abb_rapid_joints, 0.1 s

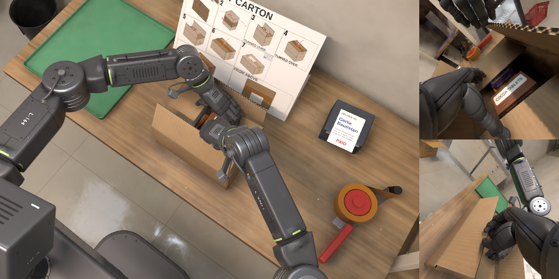R joints 81 43 -75 106 -85 63 152, 494 -66 214, 14 0 -99, 9 100 1, 11, tips 11 29 103, 17 52 105, 2 53 106, -10 52 102, -23 54 92. L joints 81 17 -88 58 113 -62 -57, 591 0 118, 0 0 -100, 0 100 0, 81, tips 13 23 97, 18 -100 98, 3 -101 99, -11 -101 95, -24 -98 78. Torso joints 713. Base. Camera 192 -274 1182, 29 22 -93, 59 -80 0
T_ROB_R: MoveAbsJ [80.6,43.4,-74.9,106.2,-85.1,63.1,152.5], vmax, fine, tool0;
T_ROB_R: g_MoveTo 11.1;
T_ROB_R: Set_thumb [10.5,28.8,103.4];
T_ROB_R: Set_index [17.5,51.7,105.1];
T_ROB_R: Set_middle [2.2,53.2,106.1];
T_ROB_R: Set_ring [-10.3,52.2,102.3];
T_ROB_R: Set_little [-23.1,53.8,91.8];
T_ROB_L: MoveAbsJ [80.7,16.6,-88.0,58.5,113.2,-61.7,-57.2], vmax, fine, tool0;
T_ROB_L: g_MoveTo 80.6;
T_ROB_L: Set_thumb [13.0,22.5,96.7];
T_ROB_L: Set_index [17.8,-100.1,97.7];
T_ROB_L: Set_middle [3.1,-100.7,98.8];
T_ROB_L: Set_ring [-10.8,-100.7,95.5];
T_ROB_L: Set_little [-23.9,-97.9,77.6];
Set_torso [713.1];
Set_base [0.0,0.0,0.0];

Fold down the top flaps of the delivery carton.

T_ROB_R: MoveAbsJ [76.9,46.3,-78.1,111.9,-101.6,51.1,152.5], vmax, fine, tool0;
T_ROB_R: g_MoveTo 11.7;
T_ROB_R: Set_thumb [12.5,27.3,104.4];
T_ROB_R: Set_index [17.5,52.3,104.9];
T_ROB_R: Set_middle [3.5,51.7,105.1];
T_ROB_R: Set_little [-23.0,53.8,91.8];
T_ROB_L: MoveAbsJ [80.8,16.7,-87.9,58.5,113.3,-61.9,-57.2], vmax, fine, tool0;
T_ROB_L: Set_thumb [13.5,21.9,96.7];
T_ROB_L: Set_index [17.7,-99.4,98.0];
T_ROB_L: Set_middle [3.4,-100.6,98.9];
T_ROB_L: Set_ring [-10.7,-99.8,96.1];
T_ROB_L: Set_little [-23.7,-97.6,78.2];
Set_torso [710.5];
